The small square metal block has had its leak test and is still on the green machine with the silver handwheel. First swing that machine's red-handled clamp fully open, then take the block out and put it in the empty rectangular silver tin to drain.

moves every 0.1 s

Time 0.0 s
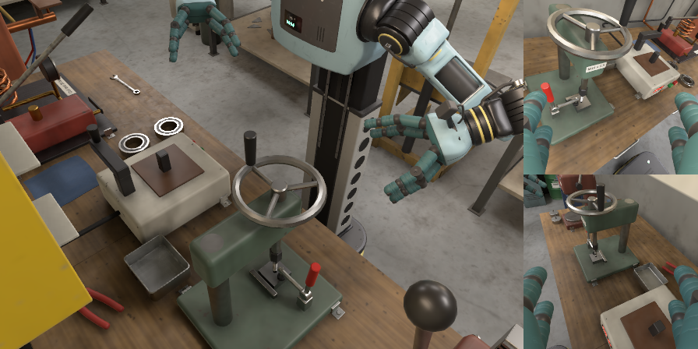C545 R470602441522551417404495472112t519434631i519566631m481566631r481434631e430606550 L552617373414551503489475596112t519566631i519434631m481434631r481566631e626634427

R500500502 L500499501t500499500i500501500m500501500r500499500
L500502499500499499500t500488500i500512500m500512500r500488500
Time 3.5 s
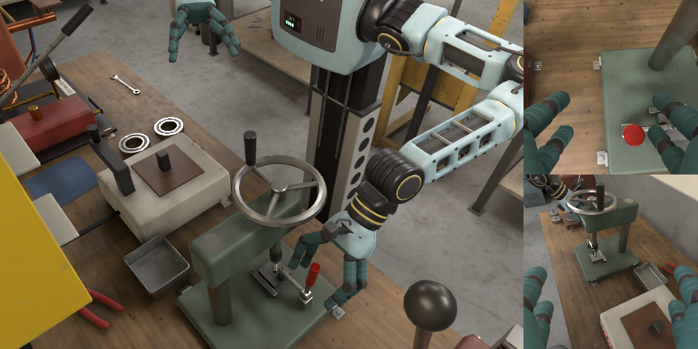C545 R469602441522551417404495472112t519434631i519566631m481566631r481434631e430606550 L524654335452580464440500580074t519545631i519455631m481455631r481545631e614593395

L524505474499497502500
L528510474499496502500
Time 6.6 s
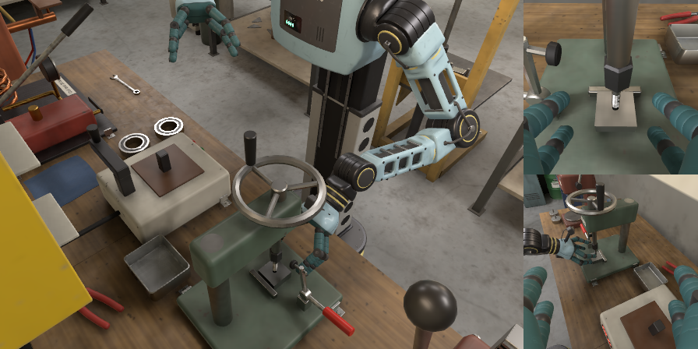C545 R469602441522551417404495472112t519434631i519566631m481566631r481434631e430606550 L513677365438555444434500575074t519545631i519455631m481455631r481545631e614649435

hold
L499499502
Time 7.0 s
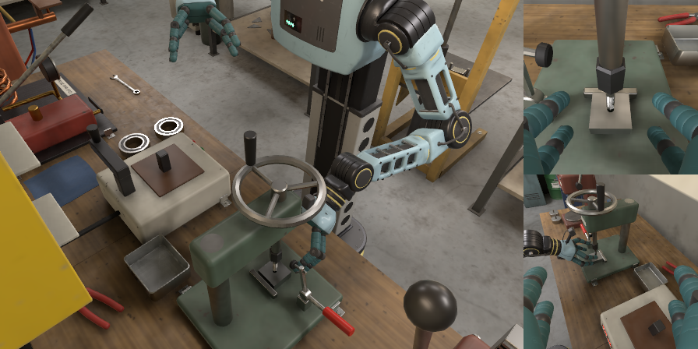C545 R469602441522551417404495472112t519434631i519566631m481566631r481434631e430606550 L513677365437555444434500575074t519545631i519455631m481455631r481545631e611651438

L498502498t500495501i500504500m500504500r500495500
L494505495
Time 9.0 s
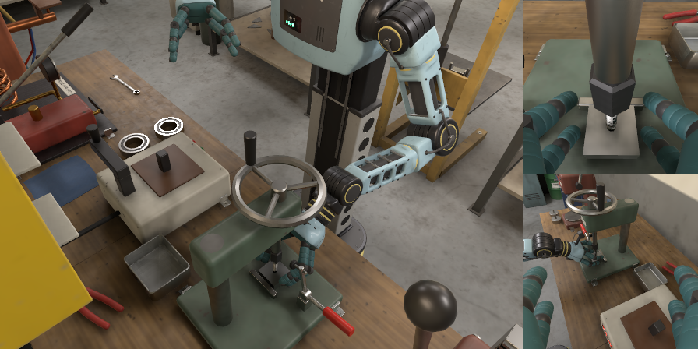C545 R469602441522551417404495472112t519434631i519566631m481566631r481434631e430606550 L507683360437555444434500575052t519533631i519465631m481465631r481535631e604655435

Lt500493500i500507500m500507500r500493500
Lt500493498i500513497m500513497r500487497
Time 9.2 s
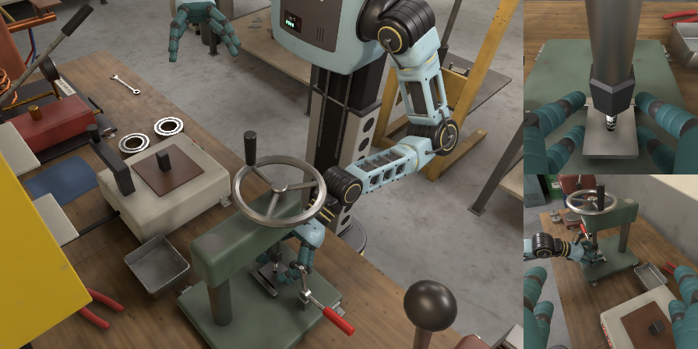C545 R469602441522551417404495472112t519434631i519566631m481566631r481434631e430606550 L507683360437555444434500575043t519529631i519470631m481468631r481532631e604655435

Lt500483494i500528490m500529490r500470490
Lt500474489i500539481m500542480r500457480
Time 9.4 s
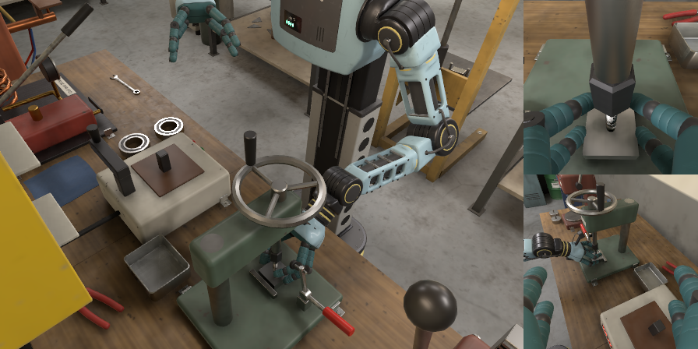C545 R469602441522551417404495472112t519434631i519566631m481566631r481434631e430606550 L507683360437555444434500575015t519518627i519487627m481470631r481530631e604655435

Lt500484494i500525488m500537485r500462485
Lt500514506i500479508m500503501r500497501
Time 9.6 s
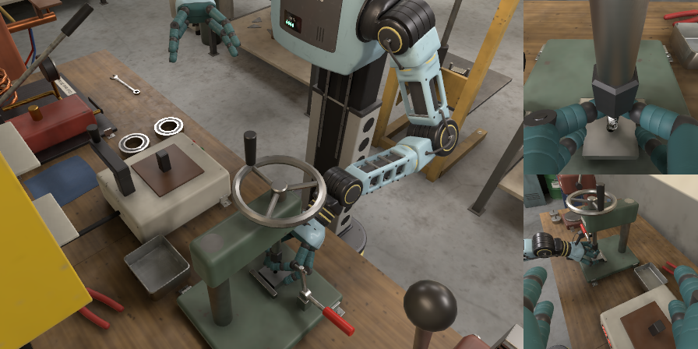C545 R469602441522551417404495472112t519434631i519566631m481566631r481434631e430606550 L507683360437555444434500575000t519508623i519497622m481470631r481530631e604655435

Lt500522509i500470510r500496501
Li500471508m500505500r500495500
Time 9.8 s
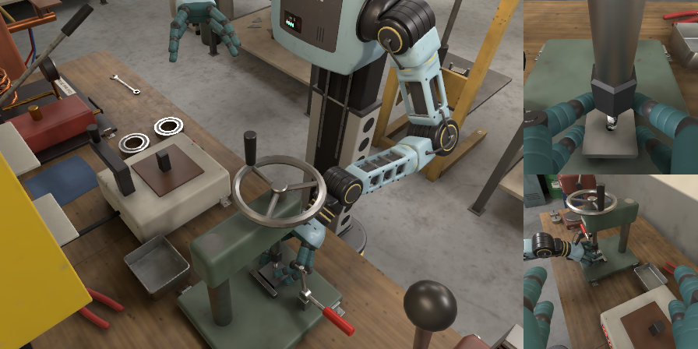C545 R469602441522551417404495472112t519434631i519566631m481566631r481434631e430606550 L507682360437555444434500575032t519525631i519477631m481468632r481531632e604655435

Lt500506501i500489502r500494499
Lt500500499i500499500m500508499r500493499
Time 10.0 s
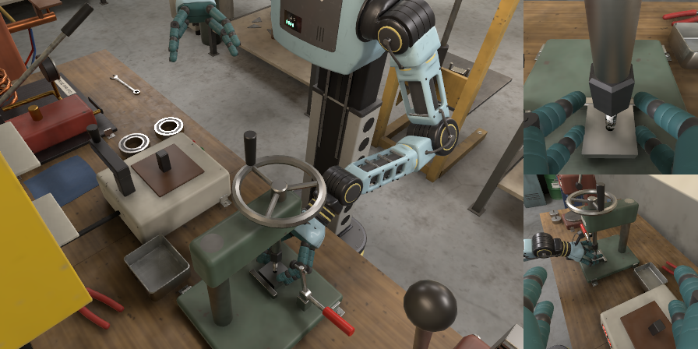C545 R469602441522551417404495472112t519434631i519566631m481566631r481434631e430606550 L507682360437555444434500575042t519528631i519470632m481468632r481531632e604655435

Lt500499500i500503500m500509499r500492499
Lt500499500m500510499
L502499503m500510498r500491499
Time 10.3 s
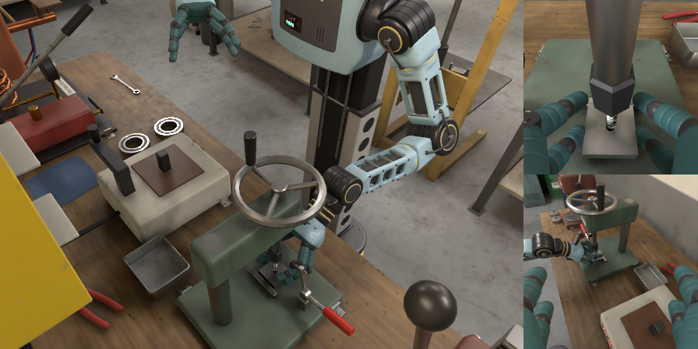C545 R469602441522551417404495472112t519434631i519566631m481566631r481434631e430606550 L507682360437555444434500575039t519527631i519472631m481469632r481531632e604655435

L506498506m500511498
L512497512m500512498r500490498
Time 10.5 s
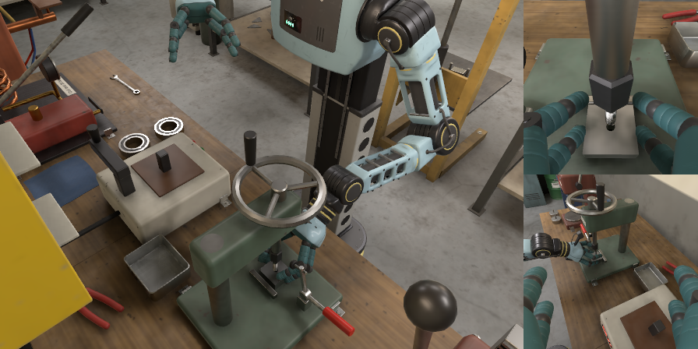C545 R469602441522551417404495472112t519434631i519566631m481566631r481434631e430606550 L508682361437555444434500575038t519527631i519472631m481469632r481531632e604655436

L520496519r500489498
L520493526503500496500m500513498r500488498e517495518
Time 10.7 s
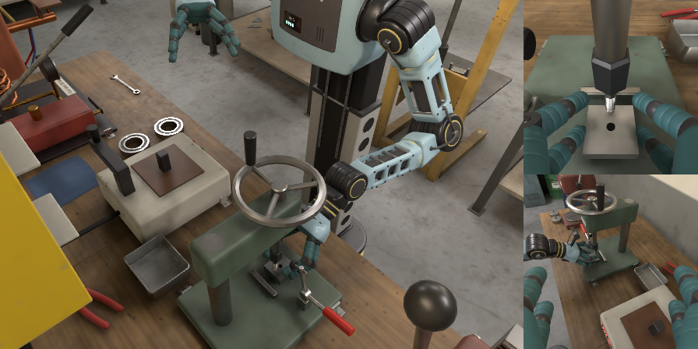C545 R469602441522551417404495472112t519434631i519566631m481566631r481434631e430606550 L511682364437555445434500575038t519527631i519473631m481469632r481531632e607654438

L515488532508500491500m500513497r500487497e505501517
L502483532511500488500m500514497r500486497e504494486
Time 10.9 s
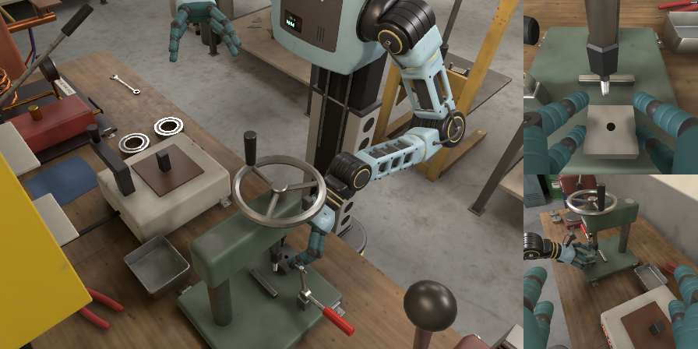C545 R470602441522551417404495472112t519434631i519566631m481566631r481434631e430606550 L514680369440560447434500575038t519527631i519473631m481470632r481531632e609653441

L492484527511500487500e507482453
L486485521510500488500m500515496r500485496e499482444
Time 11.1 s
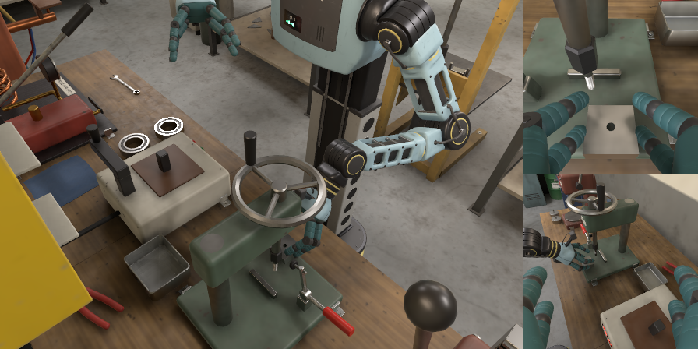C545 R469602441522551417404495472112t519434631i519566631m481566631r481434631e430606550 L511678374445567451434500575038t519527631i519473631m481470632r481531632e610652437

L481487516510499488500e482492451
L467485513510499488500m500516496r500484496e454505459
